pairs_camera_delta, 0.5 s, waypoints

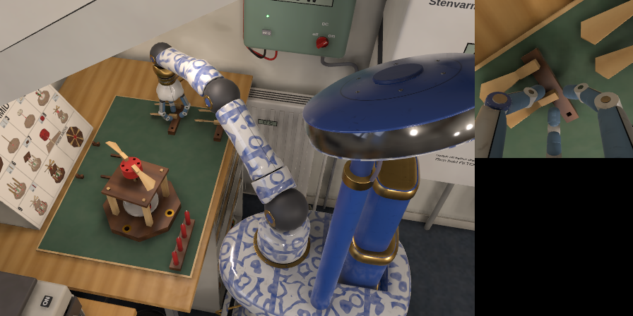R -216 -155 1708, 6 65 76, 33 71 -63, 29, tips 0 -22 147, 20 11 147, -20 12 147. Base. Camera 2062, 0 -64 -77

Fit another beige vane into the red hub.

position x=+0 y=+4 z=+4 rotation rx=-0.4 ry=-0.3 rz=+0.1 grip=-11 thumb thumb_x=+0 thumb_y=+6 thumb_z=+0 index index_x=-5 index_y=-2 index_z=+0 middle middle_x=+5 middle_y=-3 middle_z=+0 | base forward=+0 left=+0 turn_left=+0.0
